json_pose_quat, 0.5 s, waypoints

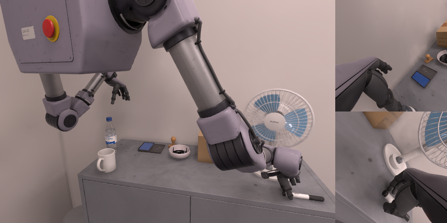R 452 -530 18, 8 -34 -94, 97 24 -1, 31, tips 15 24 124, 23 70 125, 5 70 125, -11 40 66, -27 38 60. L 450 300 317, 0 0 -100, -100 0 0, 96, tips 15 12 123, 26 -105 124, 5 -106 125, -16 -106 122, -40 -102 103. Base. Camera -323 -440 516, 84 48 -25, 49 -87 -2
{"right": {"position": [0.452, -0.530, 0.018], "rotation": [0.136, 0.607, 0.775, -0.112], "gripper": 0.031, "thumb": [0.015, 0.024, 0.124], "index": [0.023, 0.070, 0.125], "middle": [0.005, 0.070, 0.125], "ring": [-0.011, 0.040, 0.066], "little": [-0.027, 0.038, 0.060]}, "left": {"position": [0.450, 0.300, 0.317], "rotation": [0.000, -0.707, 0.707, 0.000], "gripper": 0.096, "thumb": [0.015, 0.012, 0.123], "index": [0.026, -0.105, 0.124], "middle": [0.005, -0.106, 0.125], "ring": [-0.016, -0.106, 0.122], "little": [-0.040, -0.102, 0.103]}, "base": [0.000, 0.000, 0.000]}

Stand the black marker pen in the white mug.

{"right": {"position": [0.452, -0.531, 0.018], "rotation": [0.137, 0.607, 0.775, -0.112], "gripper": 0.022, "thumb": [0.015, 0.029, 0.124], "index": [0.022, 0.064, 0.125], "middle": [0.005, 0.064, 0.125], "little": [-0.027, 0.037, 0.060]}}
